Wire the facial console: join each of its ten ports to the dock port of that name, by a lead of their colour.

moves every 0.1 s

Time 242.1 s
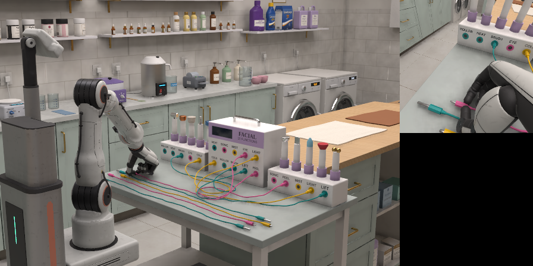C512 R427682859465590526571508570000t525552654i526578656m509562598r486557588l470556579e406569731

R501489498t500504498i501496498m500500496r500501496l500501497
R502481497500502500500m500500496r500501496l500501497
R504476496500506500500m500500496r500501496l500501497
R505479494500510500500m500501496r500501497l500501497
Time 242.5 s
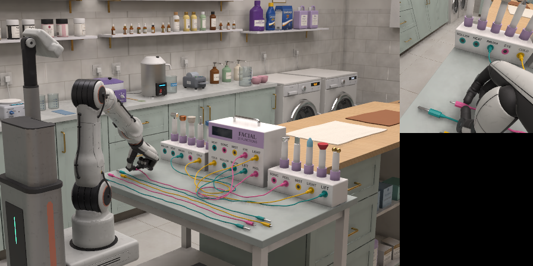C512 R428676858466590526573508568000t524552654i526578657m509562594r486558584l470558576e404568726

R506486494500513500500t501505498i501495498r500501497
R506491494499515499500t501506497i501494497m500502498r499502498l500501498
R507494494499517499500t501507497i501493497r499502498
R507496494500518499500t501508496i501492496m500501499
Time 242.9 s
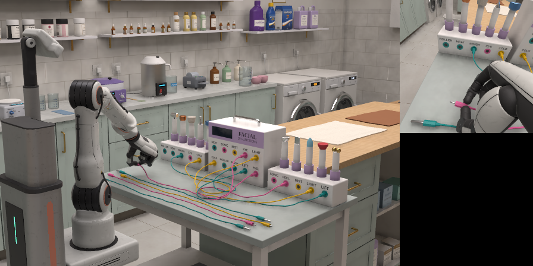C512 R431670856474590533587507549000t524552654i526578657m509564590r486560580l469559573e403568722

R507498494500519499500t501509496r500502499
R508499495500519499500
R510499497500519499500
R511499499499519499500
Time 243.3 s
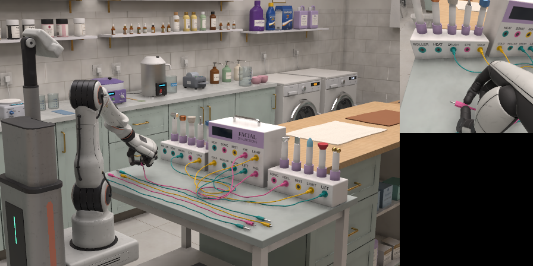C512 R435669854484590539596506526000t524552654i526578657m509564589r486561580l469559572e404568723

R513499501499519499500
R515500503499519499500
R517500505500519499500
R519499507500519499500
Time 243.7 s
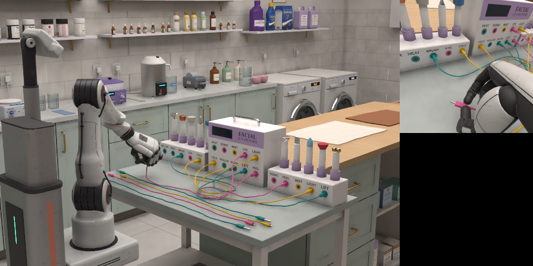C512 R443669856498591542600505494000t524552654i526578657m509564589r486561580l469559572e404569732

R521499509500519499500
R523499510500519500500
R525499512500519500500
R527499514500519499500
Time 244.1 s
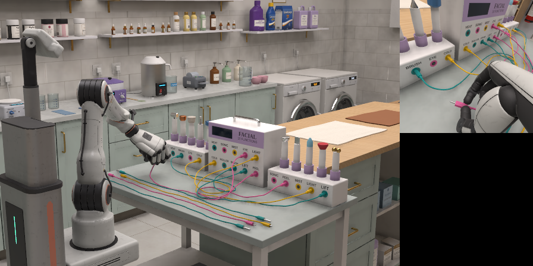C512 R452668859509591541595505469000t524552654i526578657m509564589r486561580l469559572e406571746

R528499515500519499500
R529499516500519499500
R529499516500518499500
R529500517500517498500
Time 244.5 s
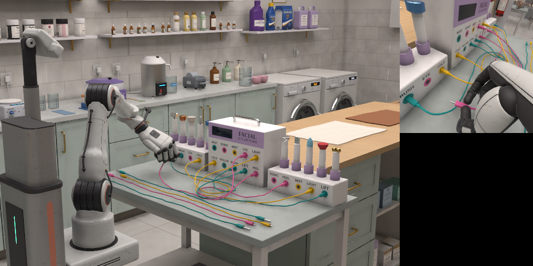C512 R466668867522591535580504441000t524552654i526578657m509564589r486561580l469559572e409577763

R529503519500514498500
R526506519500509499500
R521507517501504500500
R513505511501501499500
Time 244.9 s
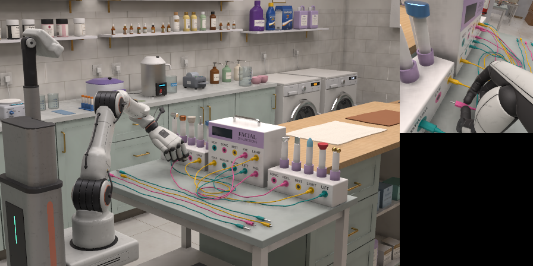C512 R477670874528591531571502429000t524552654i526578657m509564589r486561580l469559572e414587777

R506502504501500499500
Rt501508496m500500499
Rt501506497i501494497
R499498499t501504498i501496498
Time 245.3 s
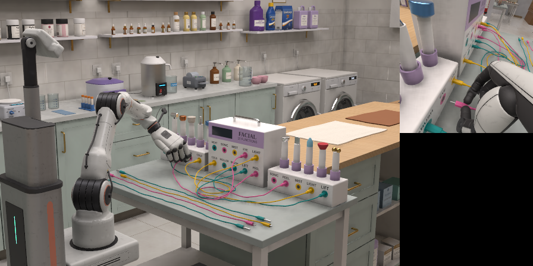C512 R479672876528591531570502429000t524552654i526578657m509564589r486561580l469559572e415588778

Rm500500501
hold
hold
R499498499
Rr500500501l501500501
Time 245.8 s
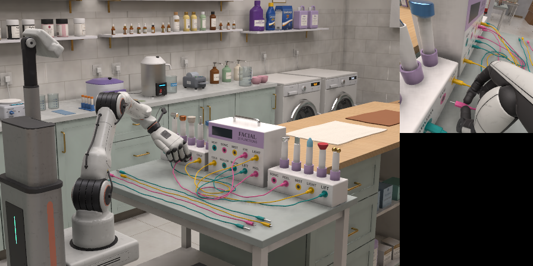C512 R479671877529591531570502429000t524551654i526578657m509564590r486561580l469559572e415588778

hold
hold
R503499502499504501500
R505499504497507503500
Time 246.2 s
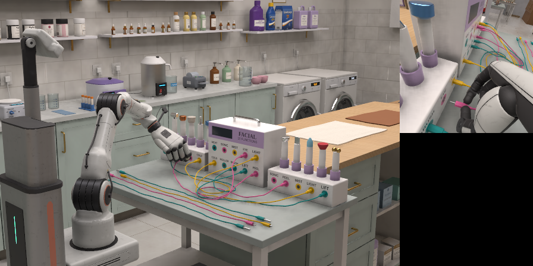C512 R480671877529591529568502426000t524551654i526578657m509564590r486561581l469559573e415589780

R506500505
R505500503t501505497i501495497r499500499
R504498502t501506497l500500499
R503498502
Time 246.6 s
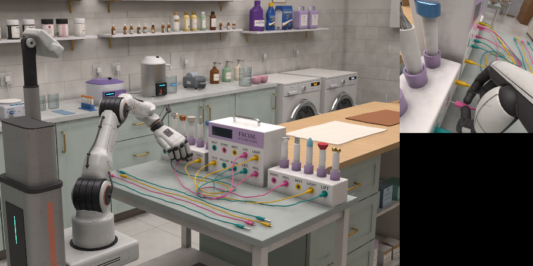C512 R481671879528592527566502425000t524551654i526578657m509564590r485561580l469559573e417593784

R503499502t500504498i500496498
R504499502
R505499503l501500500
R504499503
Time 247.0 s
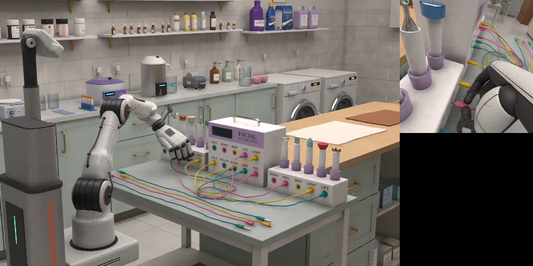C512 R483671881528592527566502425000t524551654i526578657m509564590r485561580l469559572e417594785

R503499502
Rt502505498
Rt502506498i501494497
Rt502507498
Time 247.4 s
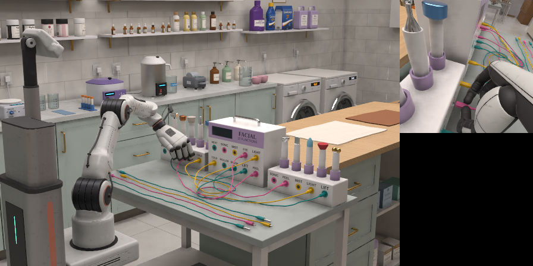C512 R484671881528592527566502425000t524551654i526578657m509564590r485561580l469559572e418595786

R500499499t501505498i501495497
R499499498t500502499i500498499
R498499497t500499500i500501500l500500501
Rt500498500l500500501
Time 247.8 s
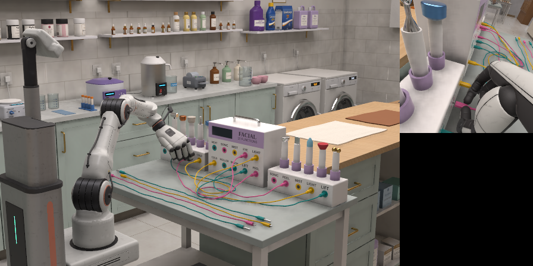C512 R483671881528592527566502425000t524551654i526579657m509564590r485561580l468559573e418594786

R498499497t500497500i500502500l501500500
R495499495t500497500i500503500l501500499
R492499493t500504500i500497500m500498516r501496514l502496512
R492498493t501507500i501495500
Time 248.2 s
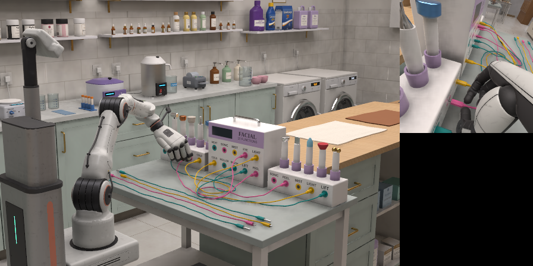C512 R481671879528592527566502425000t524551654i526579657m509561599r486557588l470556580e417593784

R495499494i501495500
R497499497t500504500i500496499
Rt500503500i500497499
Rt500504500i501495499
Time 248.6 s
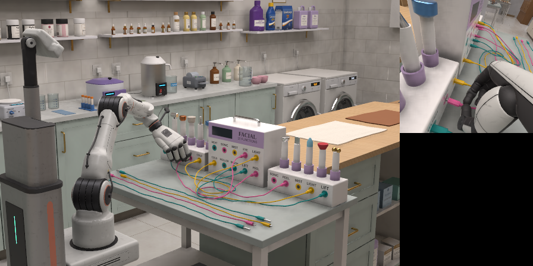C512 R480671878528592527566502425000t524556655i526575657m509562605r486557594l470555585e416592783

Rt500504500i501495499
Rt500502498i500497498r500500499l500500499
R501499499t501506497i501493496m500500496r500501496l500501497
R503499501t502510495i502490494m500499495r500500496l501500496
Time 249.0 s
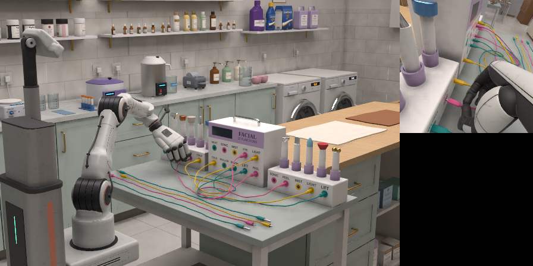C512 R480671878528592527566502425000t524556655i526575657m509562604r486557592l470556584e416592783

R505498503m500500495r500500496l501501496
R507498505t502510495m500500495r500500496l501501496
R507499505t501506497i501493496m500500496r500500496l501501496
R509499507t500502499i500496498m500500496r500501496l500501497
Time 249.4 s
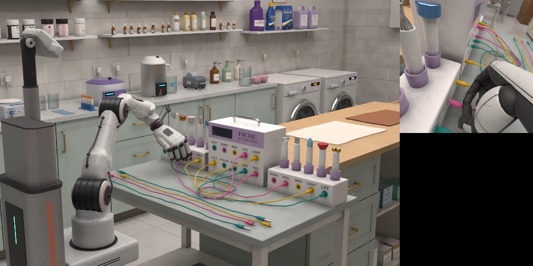C512 R481671879528592527566502425000t524559654i527574656m509562597r486557587l470557578e417593785

R510499508m500501497
R508500506t501503499m500501499r499502499
Rt501504499i501494498r499501500
Rt501505498r499501500
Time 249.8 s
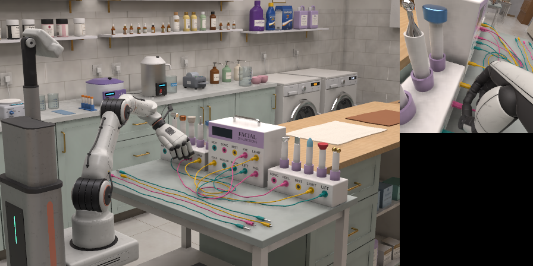C512 R483670881528592527566502425000t524558654i527574656m509563595r486559585l470557577e418595786

Ri501494498m500500499r500501499
Rl500500499
R500503499t501501499i500500499m500500502r500500501l501500501
R498503498t501491501i499510500m500498505r500500504l500499502
Rt501485502i498516501m500497507r499501506l501496505
R498502497t500485502i498516502m499498506r499501505l501497505
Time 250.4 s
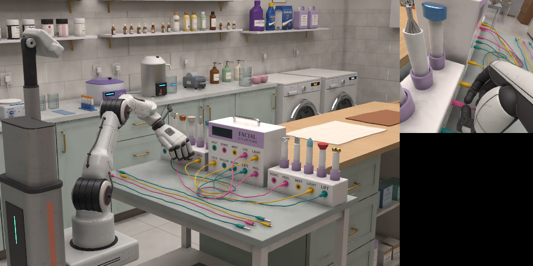C512 R483671881528592527566502425001t525550654i526583656m510560599r486559588l470556579e417595786

R498499497i499508501m499500503r500500503
R497496496t500497500m500501503r500499502l500501502
R495491494l500501502
R494483491m500501502r500499501
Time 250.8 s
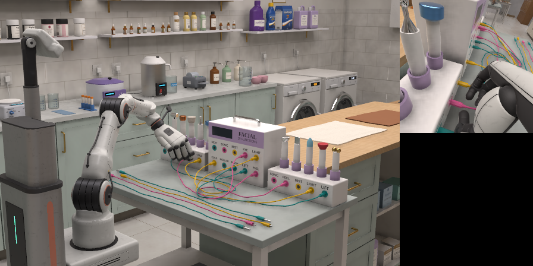C512 R481670880528592527566502425013t525541655i525591657m509561604r486559592l470555583e417593784

R498475484t500501500m500501502r500499501
R504473477r500499501
R517477469r500499501
R529483464500500500500r500499501
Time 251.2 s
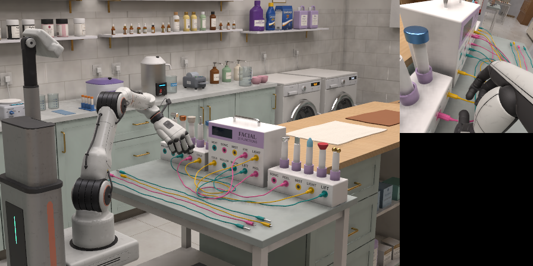C512 R484660871528592528566502425013t525542655i525591657m509561606r486558593l470555584e416586775

R535487462501499500500
R536488462
R536488462
R536488462500500500500
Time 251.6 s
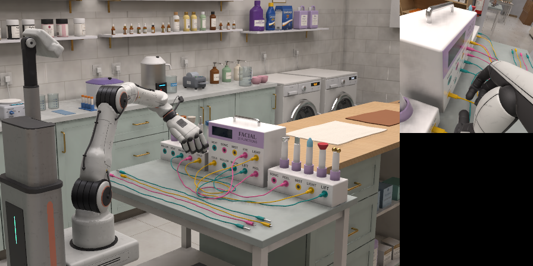C512 R499655855527592529567504426013t525542655i525591657m509561606r486557594l470555584e419578763

R535488462
R536487462500499499500
R535488462
R535488462500500499500
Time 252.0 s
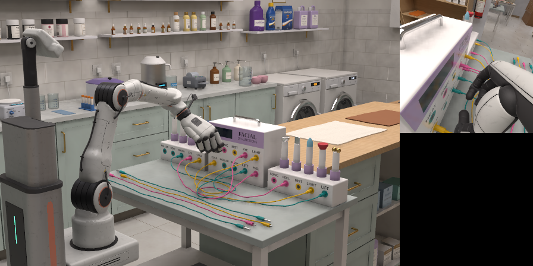C512 R515650839527591530568504427013t525542655i525591657m509561606r486557594l470555584e420574752

R535488463501500499500
R536488462
R535488463500499499500
R536488462
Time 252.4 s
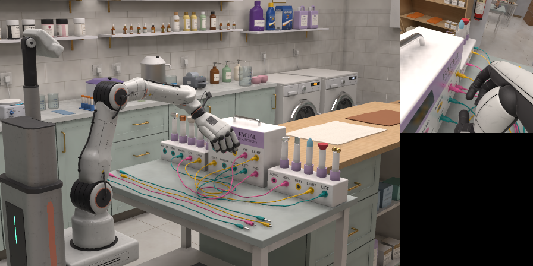C512 R528646825527591532569505428013t525542655i525591657m509561606r486557594l470555584e421572745

R535488463500500499500
R534489465501500499500
R529499473
R523509482500500499500
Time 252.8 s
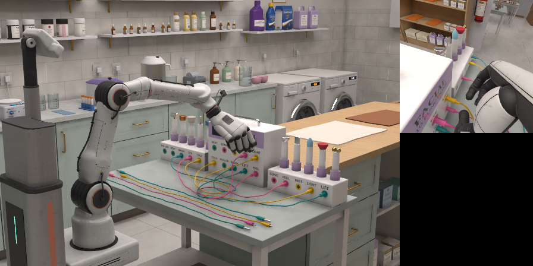C512 R545642809526591533570506429013t525542655i525591657m509561606r486557594l470555584e423572741

R514517493
R507519501
R504519504
R503515504
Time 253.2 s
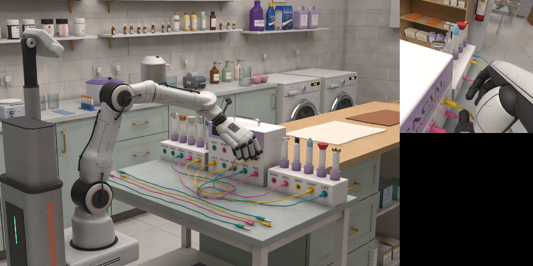C512 R549650808526591533570505429013t525542655i525591657m509561606r486557594l470555584e427573743

R501508502
hold
hold
hold
R500499500t500503500i500497500
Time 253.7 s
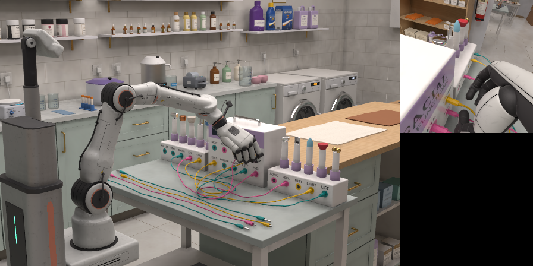C512 R550652809527591533570505429013t525542655i525591657m509561606r486557594l470555584e427574743

Rt500505500i501495500
R500499500i501495500
Rt500503500i501495500
Rt500502500i500495500
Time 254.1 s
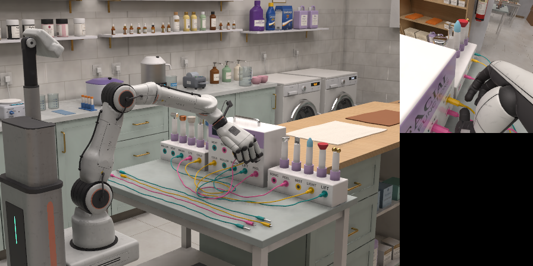C512 R550652809527591533570505429005t525547655i526586657m509561606r486557594l470555584e428574744

Rt500502500i500495500
Rt500503500i500495500
Rt500504500i501495500
Rt500504500i501495500
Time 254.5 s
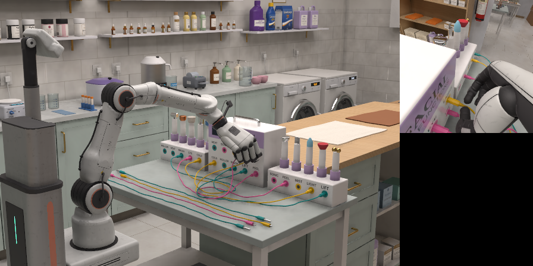C512 R550652809527591533570505429000t525550655i526580657m509561606r486557594l470555584e428574744

Rt500504500i501495500
Rt500504500i500496500
Rt500505499
R501498501t500505499i500499499
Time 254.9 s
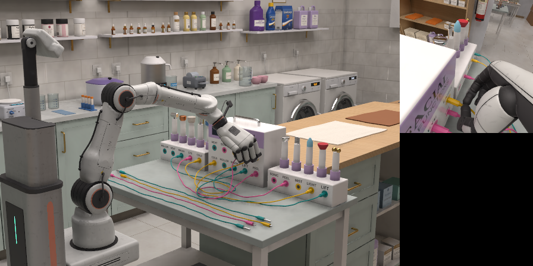C512 R550652809527591533570505429000t525555655i527575657m509561606r486557594l470555584e428574744

R502497502t500501499i500498499
R503497503t501503498i501495498m500500498r500500499l501501499
R503498503t501506496i501491496m500499495r500500496l501501497
R503499503t502509495i502490494r500500496l501501496
